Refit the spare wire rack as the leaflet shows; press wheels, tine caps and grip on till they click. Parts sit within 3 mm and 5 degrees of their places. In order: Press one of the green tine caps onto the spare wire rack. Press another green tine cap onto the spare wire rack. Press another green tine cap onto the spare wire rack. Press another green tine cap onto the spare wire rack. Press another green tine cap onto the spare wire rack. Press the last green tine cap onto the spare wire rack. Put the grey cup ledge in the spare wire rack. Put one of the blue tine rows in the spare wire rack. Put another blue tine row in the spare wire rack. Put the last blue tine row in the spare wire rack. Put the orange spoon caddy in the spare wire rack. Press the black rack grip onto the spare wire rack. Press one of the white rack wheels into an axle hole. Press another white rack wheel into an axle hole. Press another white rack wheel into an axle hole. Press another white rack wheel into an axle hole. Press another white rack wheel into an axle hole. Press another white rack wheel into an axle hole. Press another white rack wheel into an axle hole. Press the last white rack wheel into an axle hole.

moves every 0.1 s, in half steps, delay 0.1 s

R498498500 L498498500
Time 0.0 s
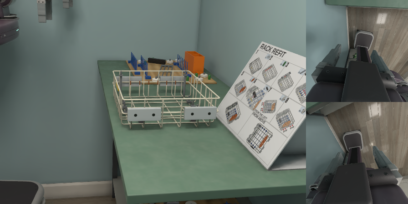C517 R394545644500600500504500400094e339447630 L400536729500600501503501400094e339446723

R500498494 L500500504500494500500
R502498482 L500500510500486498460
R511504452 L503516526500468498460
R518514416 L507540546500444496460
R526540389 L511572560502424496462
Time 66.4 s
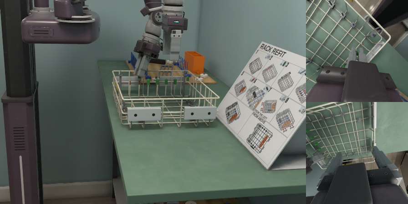C517 R516559558500600500519500402094e478444565 L491589613472593476435500576011e476474640

hold
hold
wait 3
L498504502
L498510502500500498500
L498516502
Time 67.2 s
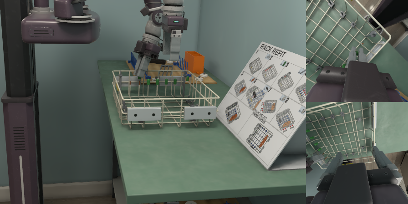C517 R516559558500600500519500402094e478444565 L490590613472593476435500576011e477475640

L496518501
L496520501
L498520502
L498518502
L498514502
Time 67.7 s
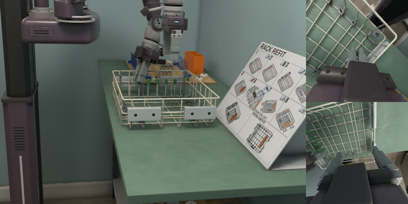C517 R516559558500600500519500402094e478444565 L490595613472593476435500576011e478479640

hold
hold
L498502502
L498494502
L498492502
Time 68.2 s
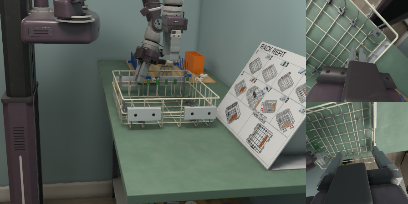C517 R516559558500600500519500402094e478444565 L490595613472593476435500576011e478480640

hold
hold
hold
hold
hold
L498494502500500500511
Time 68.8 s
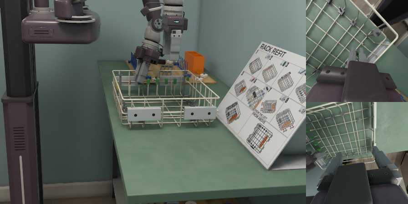C517 R516559558500600500519500402094e477444565 L490595613472593476435500576011e478479640

hold
hold
hold
hold
hold
L499484504
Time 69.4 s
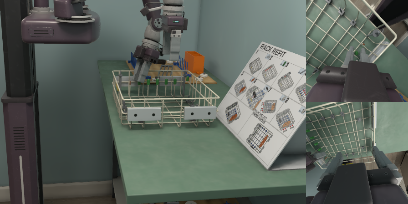C517 R516559558500600500519500402094e478444565 L490594613472593476435500576022e478479640

L501462506500496498500
L511434516500482498500
L525418531503466496500
L544436550507444495500
L559468567511426496500
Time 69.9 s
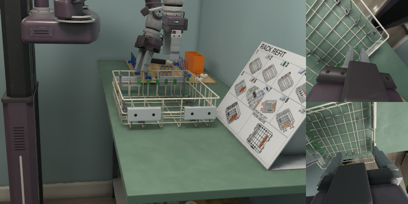C517 R516559558500600500519500402094e478444565 L493582617477594474426501567022e474468644

L567490579513416498500
L569498581513414498500
L569500583514412498500
L566500585514412498500
L566500585514412500500
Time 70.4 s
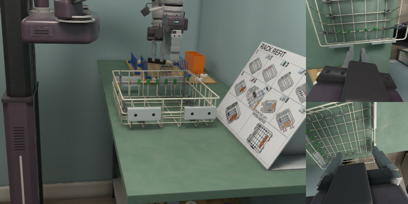C517 R517559558500600500519500402094e478444565 L511578636499597475400499500022e475463656

L564500584513414504500
L564500584513412506500
L564502584513412506500
L562502584511412508500
L560504586508412510500
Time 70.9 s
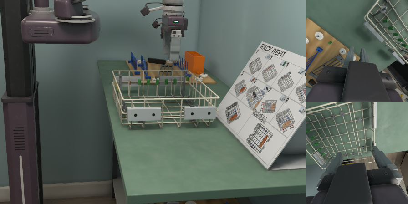C517 R516559558500600500519500402094e478444565 L528578658509599490430500429022e482464664

L560522584506412511500
L559546581506414511500
L552574572505424509500
L541588558503436507500
L524580537501460504500
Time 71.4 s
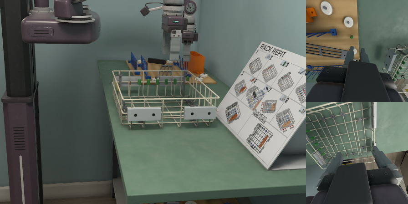C517 R516559558500600500519500402094e477444565 L543587679502600500499500400022e493481673

L509558518502482500500
L501532506
L498512502500498498500
L498500500
hold
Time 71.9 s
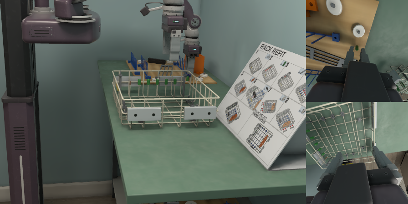C517 R516559558500600500519500402094e477444565 L547600684500600501518501402022e496495676

hold
hold
hold
hold
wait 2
L498498500
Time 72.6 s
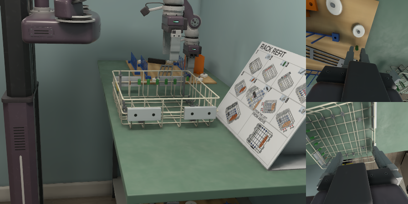C517 R516559559500600500519500402094e477444565 L547600684500600501518501402022e496495676

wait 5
L498516500
L496532499
L496536499
L498526500500500498500
L498512500
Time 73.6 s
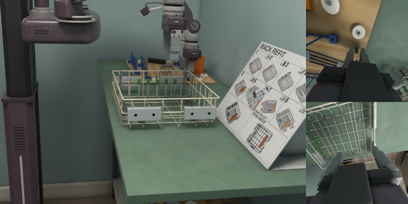C517 R516559558500600500519500402094e477444565 L547606684500600501518501402022e497500676

hold
L498498500
hold
L498498502500500500478
L498498502
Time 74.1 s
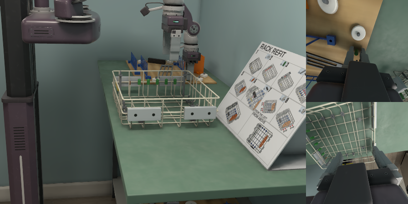C517 R516559558500600500519500402094e477444565 L547608683501600501518501402022e497501676

hold
hold
hold
hold
L493486495500508500500
L486468487500518500500
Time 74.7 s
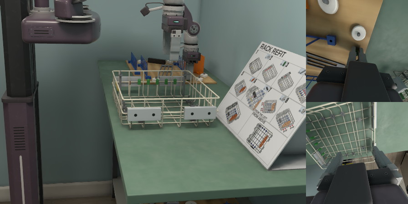C517 R516559558500600500519500402094e477444565 L547607684500600501517501402011e497501676

L469432468500538500500
L452400451500560500500
L440382439500576502500
L434384434499584504500
L432416433499588504500
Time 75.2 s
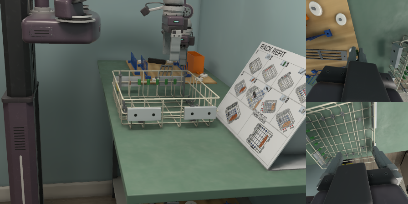C517 R516559558499600500519500402094e477444565 L537585672502600501469502405011e491478670

L432454433499588504500
L434482434499588504500
L435492432500588502500
L433498431500588502500
L432498433500586502500
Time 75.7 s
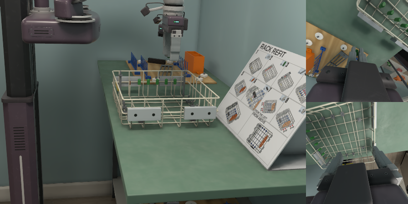C517 R517559558499600500519500402094e478444565 L520576654501600501410501456011e481462659

L432498433500586502500
L432500433500588500500
L433500431498588500500
L434500434498588502500
L434498434500588502500
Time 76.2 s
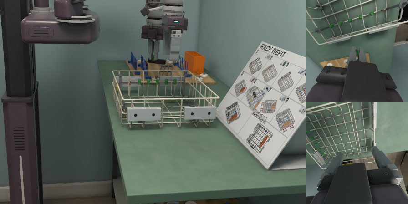C517 R516559558500600500519500402094e478444565 L503576636501600500406501533011e473458647

L432498433500588502500
L433498431498588502500
L434504434498586502500
L441524441498578502500
L451544453500564502500
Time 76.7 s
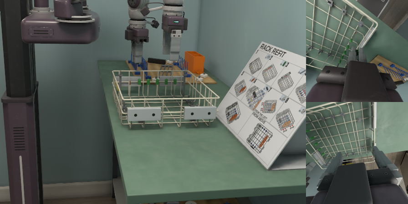C517 R516559558500600500519500402094e478444565 L487577618501600500458500591011e464456635

L469556470498540502500
L484554487498518500500
L494536497498506500500
hold
hold
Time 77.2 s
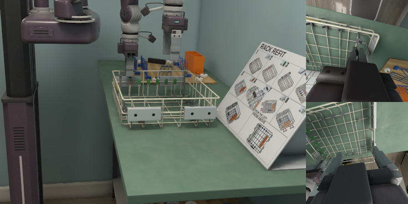C517 R517559558500600500519500402094e478444565 L482589612500600500482500598011e465465626

hold
hold
hold
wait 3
L497500504
hold
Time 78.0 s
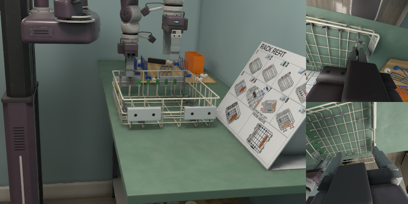C517 R516559558500600500519500402094e478444565 L482589612500600500482500598011e465465626

hold
hold
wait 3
L498504502500500498500
L496512499
L496518499498500498500
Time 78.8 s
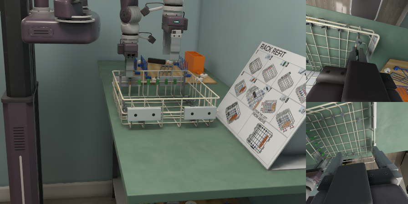C517 R516559558500600500519500402094e478444565 L482590612500600500482500598011e466466626

L498518502
L497518504
L498518502
L498520502
L498516502
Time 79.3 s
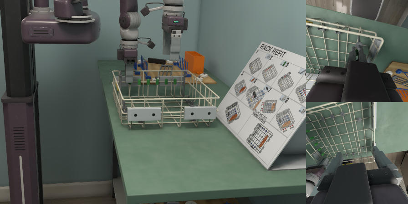C517 R516559558500600500519500402094e478444565 L482595612501600500482501598011e467470624

L497512504
hold
L495502503
L495496503
L495494503
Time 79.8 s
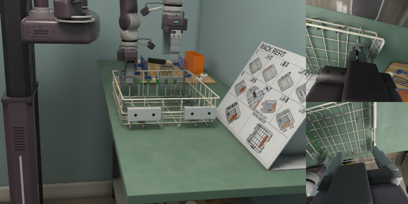C517 R516560558500600500519500402094e478444565 L482596612501600499482501598011e468471624

hold
hold
hold
hold
L498494502
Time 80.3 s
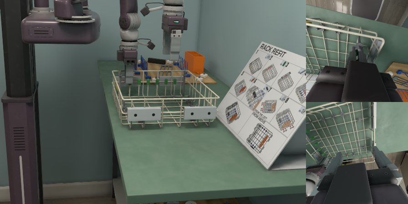C517 R516559558500600500519500402094e477444565 L482596612501600499482501598011e467471624

hold
hold
L498494502500500500511
hold
hold
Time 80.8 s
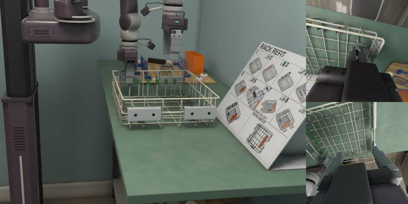C517 R516559558500600500519500402094e478444565 L482596612501600499482501598022e467471624

hold
L498498502
hold
hold
L498482502
L497462504
